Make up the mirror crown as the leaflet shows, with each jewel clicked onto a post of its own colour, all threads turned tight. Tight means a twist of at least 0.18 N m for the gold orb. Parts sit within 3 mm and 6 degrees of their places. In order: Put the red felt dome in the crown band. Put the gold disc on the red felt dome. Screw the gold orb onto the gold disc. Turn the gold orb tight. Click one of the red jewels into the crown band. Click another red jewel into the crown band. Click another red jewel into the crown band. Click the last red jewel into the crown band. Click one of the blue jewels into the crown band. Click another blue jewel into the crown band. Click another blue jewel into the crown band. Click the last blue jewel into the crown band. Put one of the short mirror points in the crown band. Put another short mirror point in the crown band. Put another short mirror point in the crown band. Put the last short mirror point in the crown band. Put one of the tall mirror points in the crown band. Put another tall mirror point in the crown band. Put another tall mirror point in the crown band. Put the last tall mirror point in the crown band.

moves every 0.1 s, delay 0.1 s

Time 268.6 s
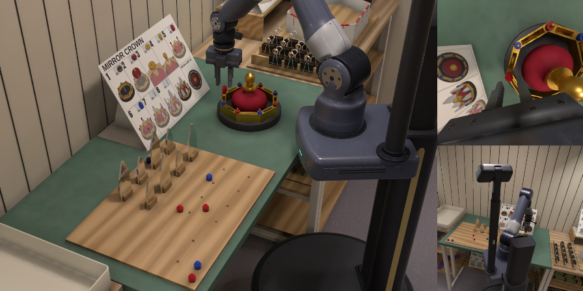C536 R503754692499600500596501471030e541631657

R496492454500495500500
R495498448500494500500
R495501446500494500500
R496502446500494500500
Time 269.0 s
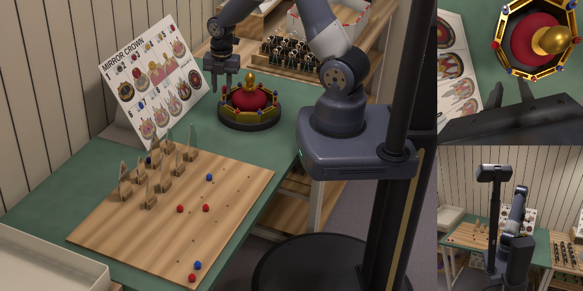C536 R500752668500600501598501480034e542624642

R496502446499494500500
R495502446499495500500
R495502446500495500500
R495503445500494500500
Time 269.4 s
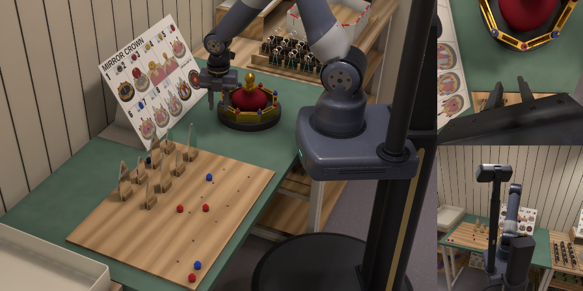C536 R498752647500600501599500487034e541622633

R495503446499494500500
R495502445499495500500
R495502445499495500500
R495503446499494500500
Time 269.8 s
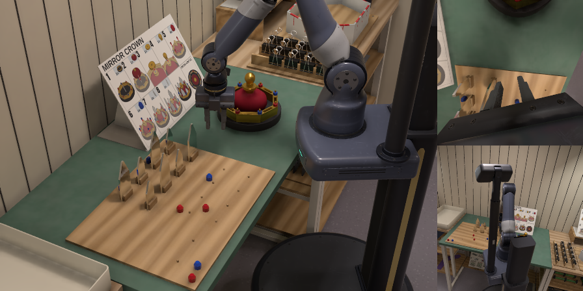C536 R495753623500600501600500495034e538622621

R495503447499494500500
R494502446499495500500
R494502445499495500500
R494502446500494500500
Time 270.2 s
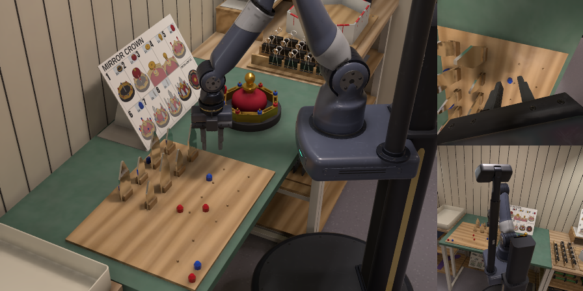C536 R493755599500600501600500504034e536623609

R495502446500493500500
R495503447499494500500
R494505447499494500500
R495511453499495500500
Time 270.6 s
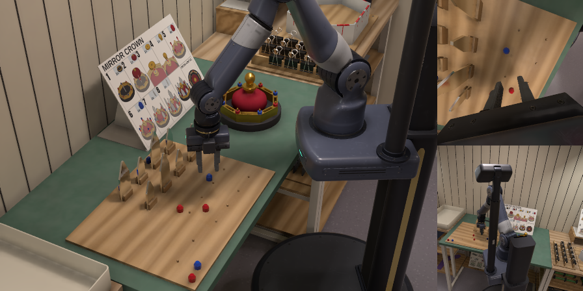C536 R490756575500600501599500513034e535627596

R496516462499497500500
R498517477
R499516490
R500514498
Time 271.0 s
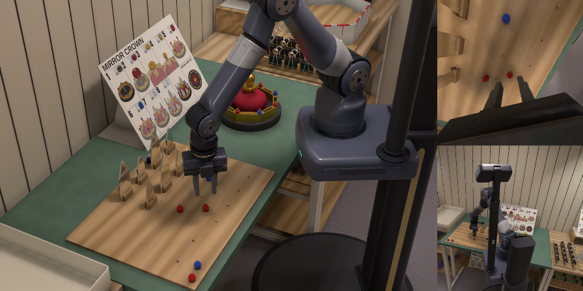C536 R489763561500600501599500517034e531634585

R501511501
R501506502
R500501501
hold
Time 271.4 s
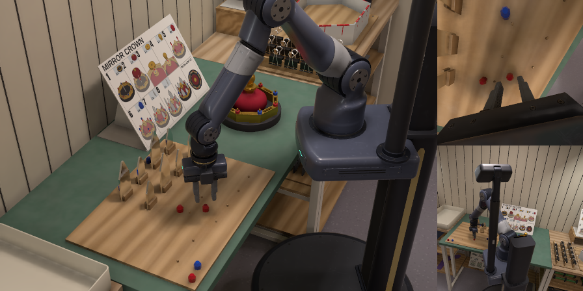C536 R488767561500600501599500517034e528637583

hold
hold
hold
R501499502
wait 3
R500504501500499500500
R500509502
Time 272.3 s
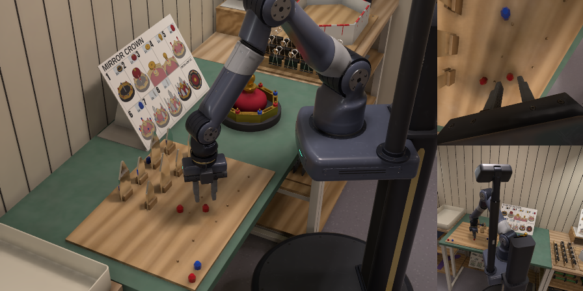C536 R489767561500600500599500517034e528637584

R501514502500499500500
R501517501
R501515500
R501510501
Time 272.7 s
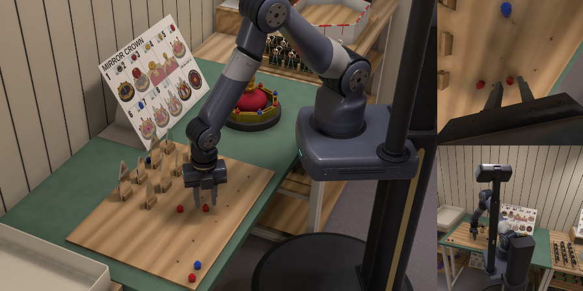C536 R489774561500600501598500518034e524642581

R500504501
hold
hold
R501499501500500500466
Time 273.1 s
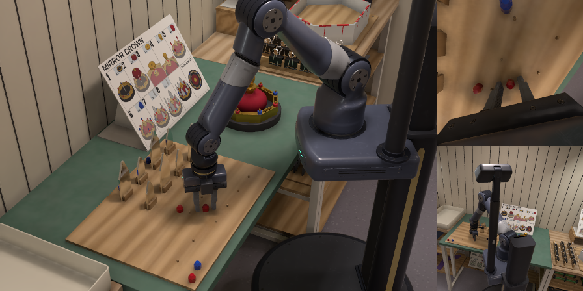C536 R488776561500600501598500519034e524643581

hold
hold
hold
hold
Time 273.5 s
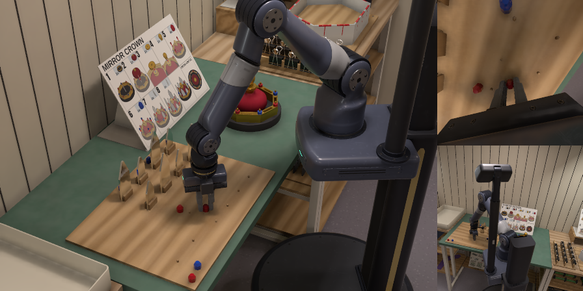C536 R488776561500600501598500519017e524643581

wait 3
R501494501
R501487502
R503478510500499500500
R506471520500497500500
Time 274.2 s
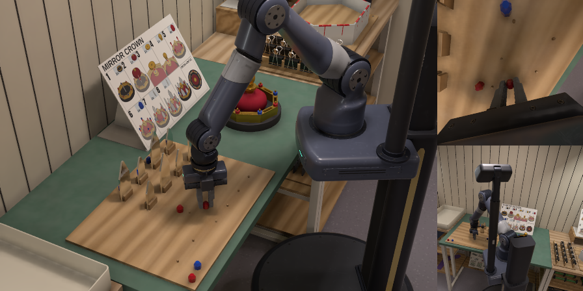C536 R489770562500600501598500519017e526639583

R511472534500491500500
R514477544500485500500
R516480550500483500500
R517482551500483500500
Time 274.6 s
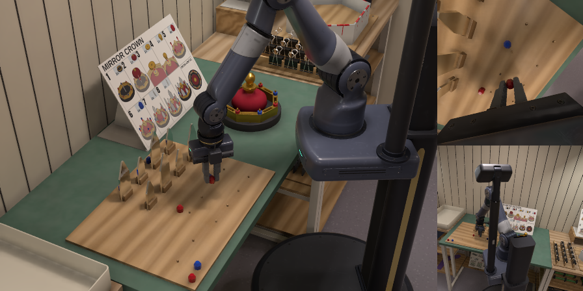C536 R494760580499600500593500538017e534627596

R516484551500483500500
R516484552500483499500
R516484551501484499500
R516484552501484500500
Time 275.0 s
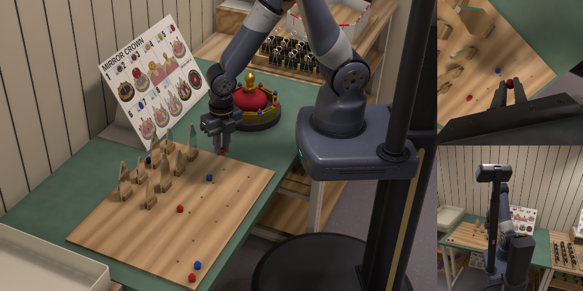C536 R501753600500600500582500557017e540621606

R516484551501484500500
R516484551500485500500
R516484551500485500500
R516484551501484499500
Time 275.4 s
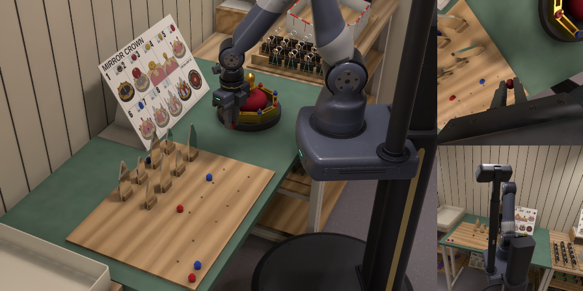C536 R508746622499600499566501575017e550616618

R515484552501484499500
R515484552501484500500
R516484552501484500500
R516484552501484500500
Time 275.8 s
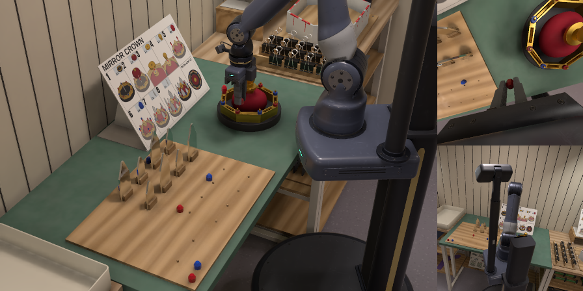C536 R515739644499600500546501589017e561613625

R515484552501484500500
R515485552501483499500
R515489553501483499500
R515495554501484499500
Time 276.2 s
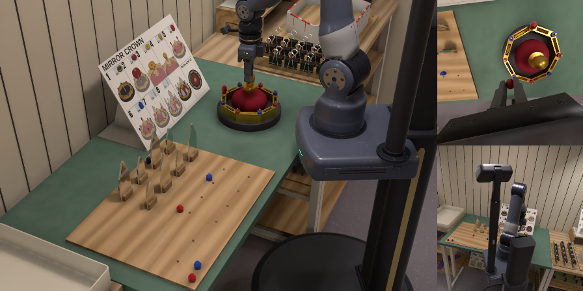C536 R523733670499600500519500598017e567612632

R515502554500484500500
R515509553500483500500
R515517551501483500500
R514523547501484500500
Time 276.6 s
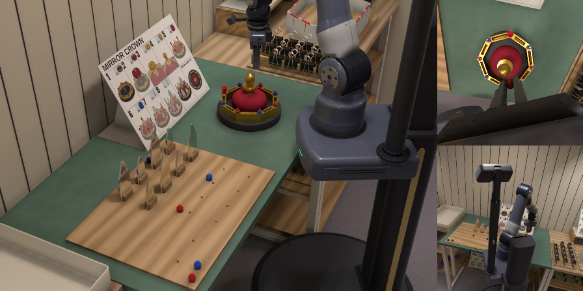C536 R529735690499600499497501600017e565615641

R511530538501488500500
R508536529501493500500
R504532516
R501524507501499499500
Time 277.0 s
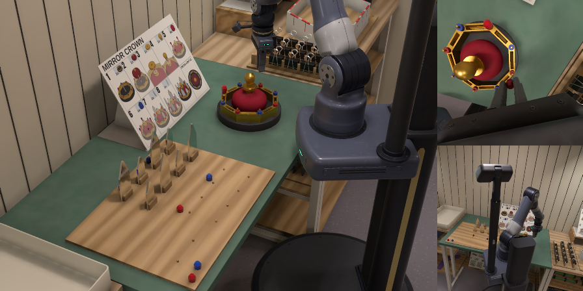C536 R534749705499600500481500598017e561622657

R500516502
R499512500
R500506499
hold
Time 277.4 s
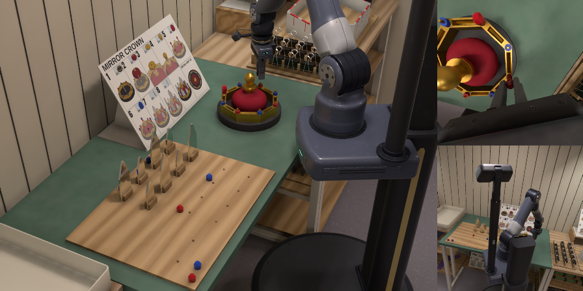C536 R534755706500600500481500598017e557627664

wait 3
R500500500
R500501499
hold
hold
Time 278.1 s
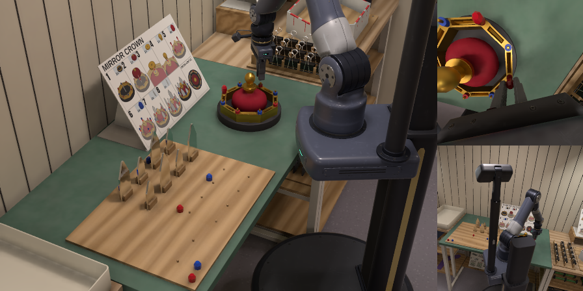C536 R534756705500600500481500598017e557627664

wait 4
R499503499
R499507499
R500509499
R500509499
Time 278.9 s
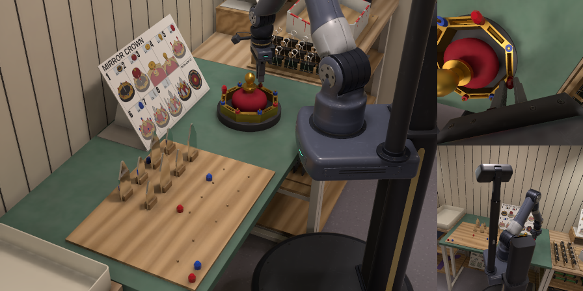C536 R534758705500600500481500598017e557628665

R500510499
R500510500
R500510500
R500513500
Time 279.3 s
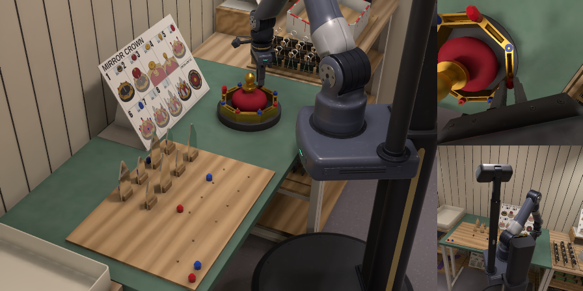C536 R534761705500600501481500598017e555630667

R499514500
R499512500
R500508500
R500504500500500501500
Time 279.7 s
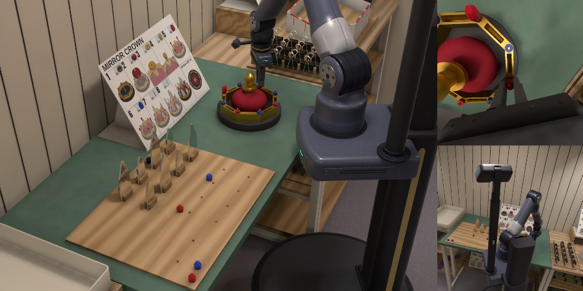C536 R534761705500600501481499598017e555630667

R500500500
R500497500
R499496500
hold
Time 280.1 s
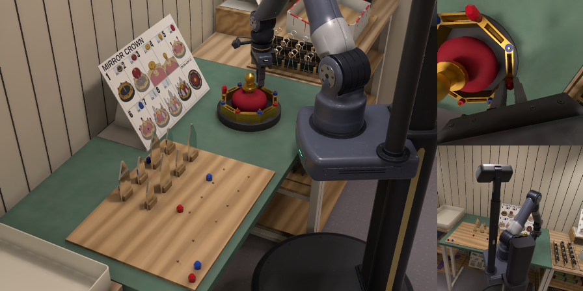C536 R534761705500600501481499598017e555630667

hold
hold
R500496499500500500513
hold
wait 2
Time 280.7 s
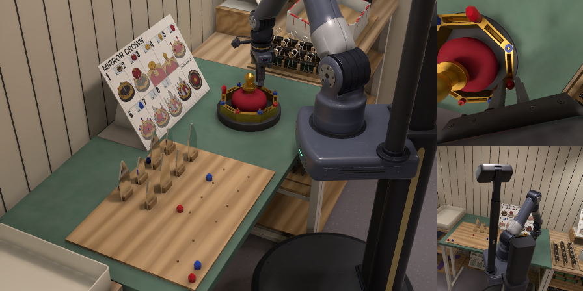C536 R534761705500600501481499598027e555629666

hold
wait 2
R501495500
R500487500
R499475498
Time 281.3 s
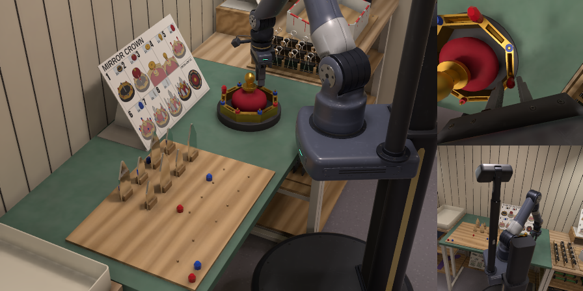C536 R534760705500600500481500598030e556629666

R498465495
R495457487500501500500
R491456477500502500504
R487464466500503500500
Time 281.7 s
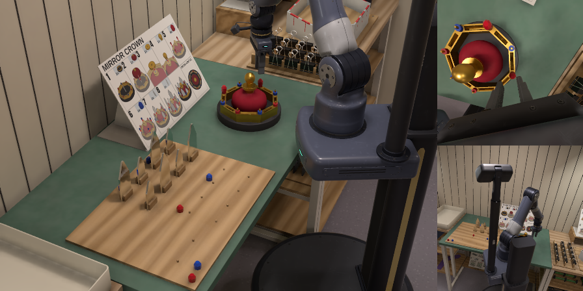C536 R533745703500600501482499598030e561621656

R483474457499504500500
R480483453499504500500
R479490451500505500500
R479496449500505500500
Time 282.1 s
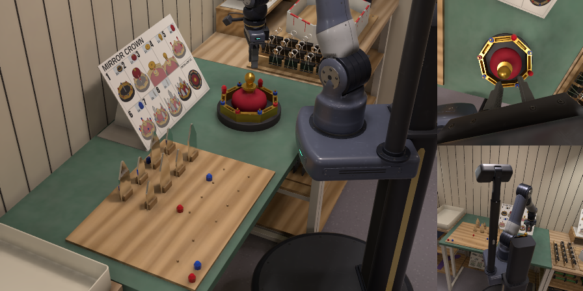C536 R525733685500600501487499599034e565614639

R479501449499505500500
R479506451499505500500
R479510450499504500500
R479512451499504500500
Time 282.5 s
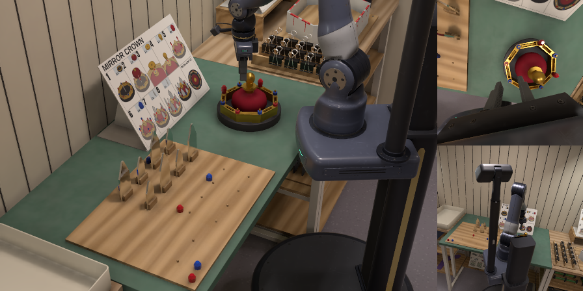C536 R514733660500600501496499600034e563613629

R479513450499505500500
R479512451500505501500
R479512451500504501500
R479512450499504500500
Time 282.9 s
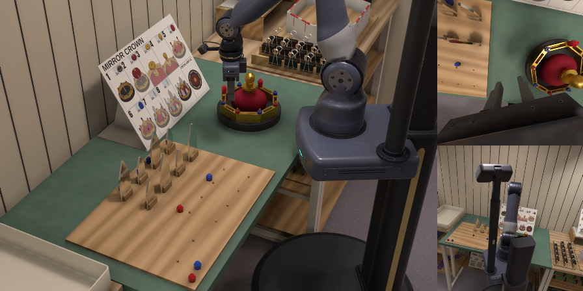C536 R505738638500600502503498600034e555614623

R479512451499505500500
R479512451499505501500
R478513450499504501500
R479513451499504500500
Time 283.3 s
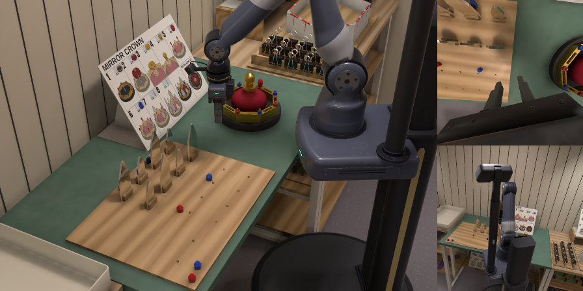C536 R497743619500600501509499600034e548617617

R479512451500505500500
R479512451500505501500
R479512451499504501500
R479512451499504500500
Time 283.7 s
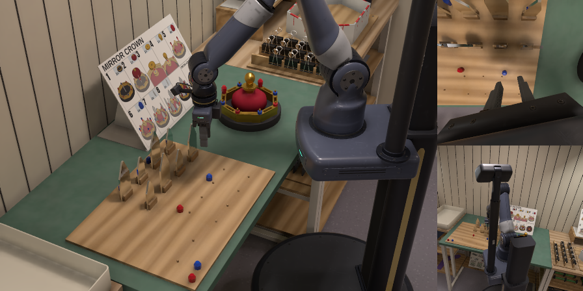C536 R487748597500600502516498599034e538622607

R479513451499505500500
R479514451499505500500
R479514452499505501500
R482518459500504501500
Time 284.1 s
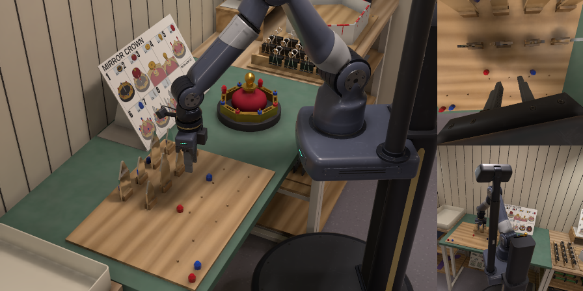C536 R478753575500600501523499597034e530631595

R486522467500503500500
R492522481
R497519492
R499514499499500501500
